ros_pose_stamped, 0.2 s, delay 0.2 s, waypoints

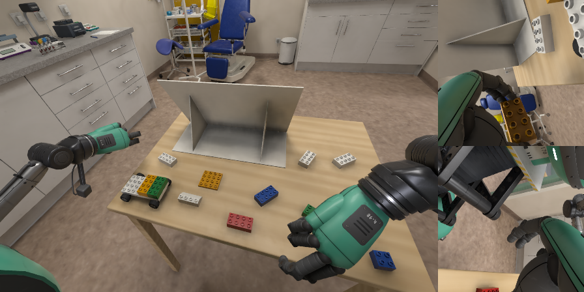R 331 -41 139, 19 44 -88, -92 38 0, 76, tips 15 1 124, 24 92 125, 6 92 125, -10 40 66, -21 39 60. L 494 510 108, 62 56 -55, -67 74 1, 58, tips 15 -10 124, 24 -82 125, 6 -82 125, -10 -43 56, -22 -42 51. Base. Head 20 32. Camera 174 29 489, 68 29 -68, 34 -94 -7
right_pose: {position: {x: 0.3306, y: -0.0412, z: 0.1388}, orientation: {x: -0.538, y: 0.806, z: 0.135, w: 0.205}}
right_gripper: {position: 0.0758}
right_thumb: {thumb_x: 0.0145, thumb_y: 0.0011, thumb_z: 0.1239}
right_index: {index_x: 0.0238, index_y: 0.0921, index_z: 0.1252}
right_middle: {middle_x: 0.0061, middle_y: 0.0917, middle_z: 0.1252}
right_ring: {ring_x: -0.0095, ring_y: 0.0401, ring_z: 0.0662}
right_little: {little_x: -0.0215, little_y: 0.0393, little_z: 0.0596}
left_pose: {position: {x: 0.4944, y: 0.5097, z: 0.1084}, orientation: {x: -0.315, y: 0.822, z: 0.174, w: 0.442}}
left_gripper: {position: 0.0577}
left_thumb: {thumb_x: 0.0152, thumb_y: -0.0097, thumb_z: 0.1243}
left_index: {index_x: 0.0236, index_y: -0.0824, index_z: 0.1254}
left_middle: {middle_x: 0.0060, middle_y: -0.0824, middle_z: 0.1253}
left_ring: {ring_x: -0.0101, ring_y: -0.0430, ring_z: 0.0557}
left_little: {little_x: -0.0219, little_y: -0.0419, little_z: 0.0506}
base: {forward: 0.0000, left: 0.0000, turn_left: 0.000}
head: {pan: 0.350, tilt: 0.550}

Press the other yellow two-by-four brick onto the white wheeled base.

right_pose: {position: {x: 0.3307, y: -0.0401, z: 0.1385}, orientation: {x: -0.544, y: 0.803, z: 0.135, w: 0.204}}
right_gripper: {position: 0.0760}
right_thumb: {thumb_x: 0.0146, thumb_y: 0.0012, thumb_z: 0.1239}
right_index: {index_x: 0.0239, index_y: 0.0923, index_z: 0.1252}
right_middle: {middle_x: 0.0061, middle_y: 0.0924, middle_z: 0.1251}
right_ring: {ring_x: -0.0095, ring_y: 0.0402, ring_z: 0.0655}
right_little: {little_x: -0.0214, little_y: 0.0396, little_z: 0.0589}
left_pose: {position: {x: 0.4945, y: 0.5103, z: 0.1081}, orientation: {x: -0.315, y: 0.822, z: 0.174, w: 0.442}}
left_gripper: {position: 0.0437}
left_thumb: {thumb_x: 0.0174, thumb_y: -0.0397, thumb_z: 0.1196}
left_index: {index_x: 0.0225, index_y: -0.0670, index_z: 0.1235}
left_middle: {middle_x: 0.0064, middle_y: -0.0669, middle_z: 0.1214}
left_ring: {ring_x: -0.0104, ring_y: -0.0424, ring_z: 0.0560}
left_little: {little_x: -0.0207, little_y: -0.0401, little_z: 0.0520}
base: {forward: -0.0107, left: -0.0760, turn_left: -0.055}
head: {pan: 0.347, tilt: 0.552}
